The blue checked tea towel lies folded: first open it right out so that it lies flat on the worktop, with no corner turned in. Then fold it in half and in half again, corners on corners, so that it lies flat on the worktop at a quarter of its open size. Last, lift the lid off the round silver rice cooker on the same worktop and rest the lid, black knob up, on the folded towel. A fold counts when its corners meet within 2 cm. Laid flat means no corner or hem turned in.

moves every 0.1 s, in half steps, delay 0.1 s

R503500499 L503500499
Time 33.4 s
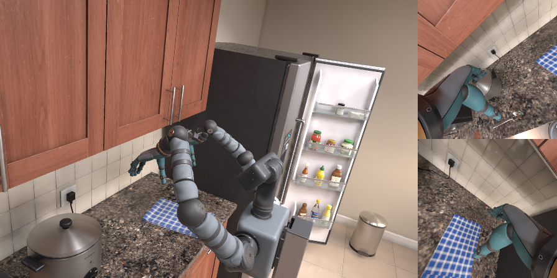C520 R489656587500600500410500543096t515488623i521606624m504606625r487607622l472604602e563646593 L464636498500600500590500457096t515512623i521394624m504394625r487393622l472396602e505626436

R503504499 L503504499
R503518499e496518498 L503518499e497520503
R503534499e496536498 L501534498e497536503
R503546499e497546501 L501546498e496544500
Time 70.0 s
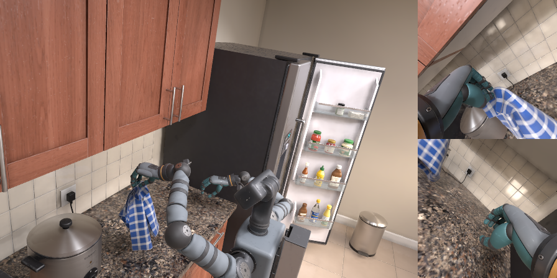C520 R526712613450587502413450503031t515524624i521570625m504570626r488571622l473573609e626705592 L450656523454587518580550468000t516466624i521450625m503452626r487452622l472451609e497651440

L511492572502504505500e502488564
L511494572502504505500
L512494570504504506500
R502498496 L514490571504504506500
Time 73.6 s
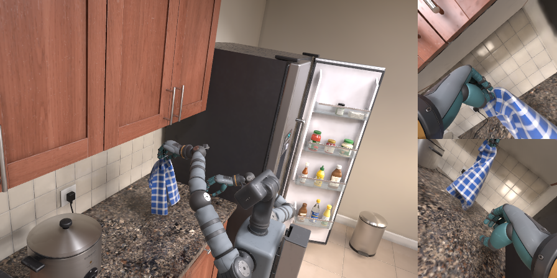C520 R529712616447585503415447505031t515524624i521570625m504570626r488571622l473573609e629709588 L465654586450580533567560456000t516466624i521450625m503452626r487452622l472451609e512654495

hold
hold
hold
hold
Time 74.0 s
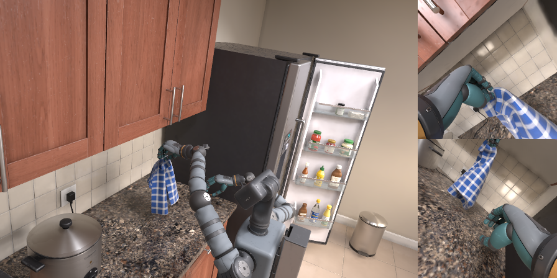C520 R529712616447585503415447505031t515524624i521570625m504570626r488571622l473573609e629709588 L465654586450580533567560456000t516466624i521450625m503452626r487452622l472451609e512654495

hold
hold
hold
hold
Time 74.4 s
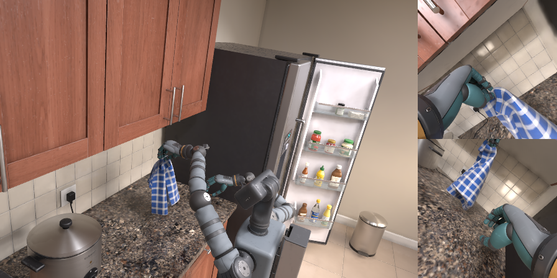C520 R529712616447585503415447505031t515524624i521570625m504570626r488571622l473573609e629709588 L465654586450580533567560456000t516466624i521450625m503452626r487452622l472451609e512654495

L501524487499498497500
L500550480496496494500
L496560472495494491500
L497556466495494491500
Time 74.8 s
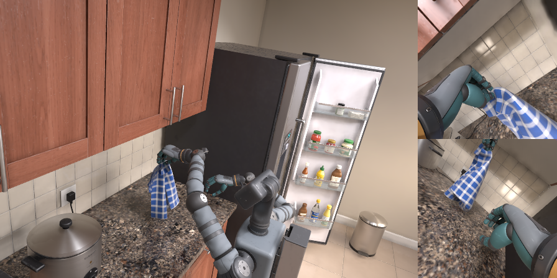C520 R529712616447585503415447505031t515524624i521570625m504570626r488571622l473573609e629709588 L465661584452582531569557456000t516466624i521450625m503452626r487452622l472451609e509654492

L494552456495494491500
L493548449496492490500
L492544447496490490500
L493544445493490491500
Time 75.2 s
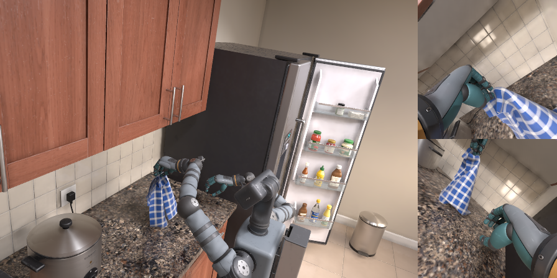C520 R529712616447585503415447505031t515524624i521570625m504570626r488571622l473573609e629709588 L463674573456587524576550459000t516466624i521450625m503452626r487452622l472451609e500656483

L493544443493492491500
L493544443496492490500
L493544443496490490500
L495546444496490490500
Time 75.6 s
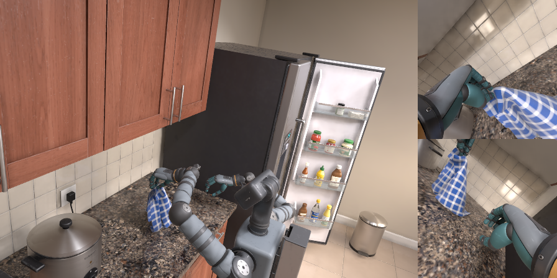C520 R529712616447585503415447505031t515524624i521570625m504570626r488571622l473573609e629709588 L461684561461591518582543463000t516466624i521450625m503452626r487452622l472451609e495658475

L497546445496492490500
L495546444496492490500
L495546444496490490500
L497546445496490490500
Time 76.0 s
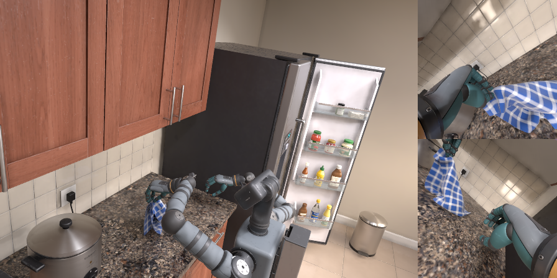C520 R529712616447585503415447505031t515524624i521570625m504570626r488571622l473573609e629709588 L460695549468594513588535467000t516466624i521450625m503452626r487452622l472451609e490661466

L499546445495492491500
L501546446496492490500e489512469
L505546446496490490500e491510470
L510548446496490488500e491514470
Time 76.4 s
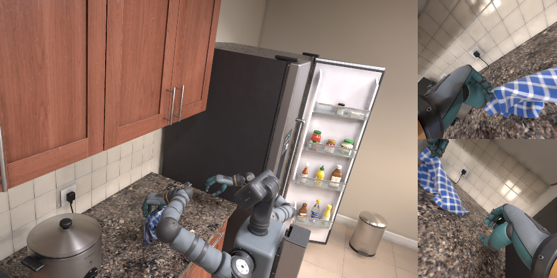C520 R529712616447585503415447505031t515524624i521570625m504570626r488571622l473573609e629709588 L460704539473596509592528472000t516466624i521450625m503452626r487452622l472451609e488664460

L512550446496490488500
L511548448496490488500
L513546449498490488500
L516548450498492488500
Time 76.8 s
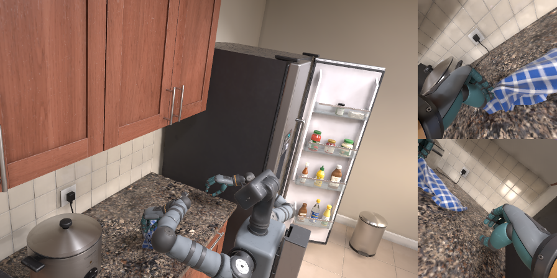C520 R529712616447585503415447505031t515524624i521570625m504570626r488571622l473573609e629709588 L463717526482598505596518479000t516466624i521450625m503451626r487452622l472451609e485668451

L524546454496492488500
L528542458496492488500
L533540462498492488500
L536536465498492490500e498508488
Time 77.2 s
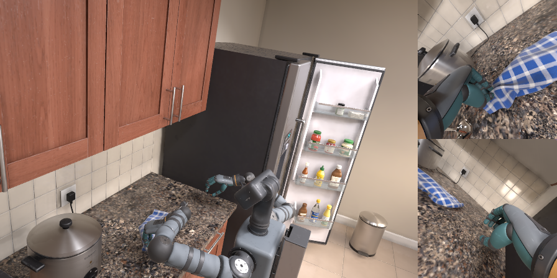C520 R529712616447585503415447505031t515524624i521570625m504570626r488571622l473573609e629709588 L468725518490599502598510484000t516466624i521450625m503451626r487452622l472451609e484672447

L537532468498494490500e500504494
L536530470498494490500e501498492
L537526474499496493500e502498496
L537518479500498496500
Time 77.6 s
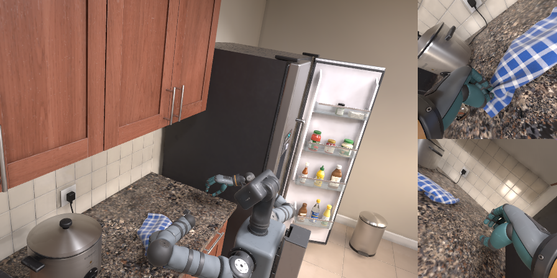C520 R529712616447585503415447505031t515524624i521570625m504570626r488571622l473573609e629709588 L476733511497600500599503489000t516466624i521450625m503451626r487452622l472451609e484673444

L536516480500498496500
L534514482500498496500
L521510487
hold
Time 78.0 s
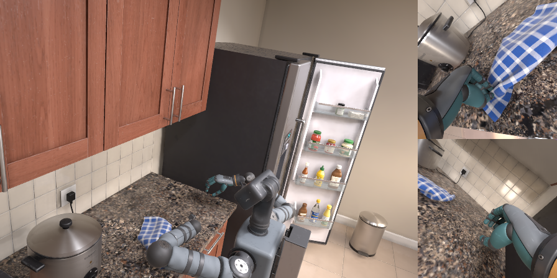C520 R529712616447585503415447505031t515524624i521570625m504570626r488571622l473573609e629709588 L484736508499600500600501490000t516466624i521450625m503451626r487452622l472451609e484674444

hold
hold
hold
R500498496 L491466511500504504500
R499498493 L481432525502506512500
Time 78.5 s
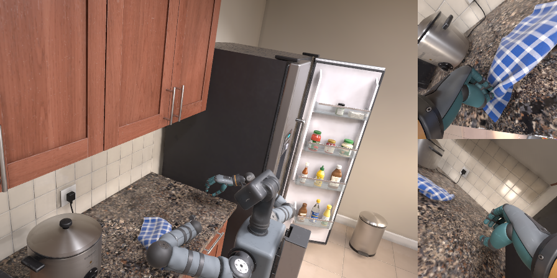C520 R529712616447585503415447505031t515524624i521570625m504570626r488571622l473573609e629709588 L484736508499600500599501490000t516466624i521450625m503451626r487452622l472451609e485672444

R499500493501498498500 L477418529503508514500
R500500494 L477420529501510513500e514460508
R499498493500498500500 L478420528501508513500
R499498491500498500500 L480420528503508514500
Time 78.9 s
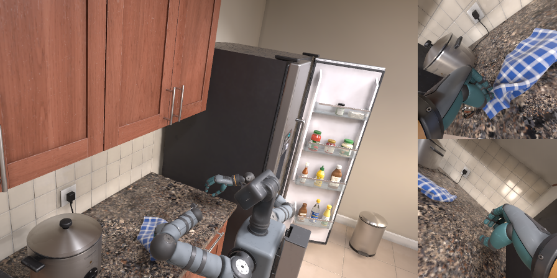C520 R529712616448585502415448504031t515524624i521570625m504570626r488571622l473573609e629709589 L478718515489599501598511484000t516466624i521450625m503451626r487452622l472451609e488664446

R496498488501498498500 L480422528505508515500
R492498484503496499500 L481420529505508515500
R482500471509490499500 L483420530505508515500e515470515
R472502454518484499500 L484420528505508515500e517470516
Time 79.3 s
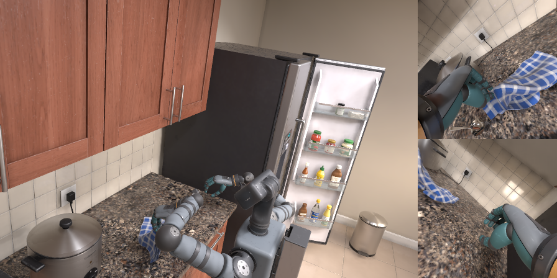C520 R527712613448586502414448501031t515524624i521570625m504570626r488571622l473573609e628707590 L473700522479598505595522478000t516466624i521450625m503451626r487452622l472451609e491658449

R463502439524480499500 L484420528505508515500e515474515
R458502430526478500500 L484420528505508515500e515476517
R455502427527478498500 L485422526505506515500e515478517
R454502429527478498500 L487424521505506515500e515480515
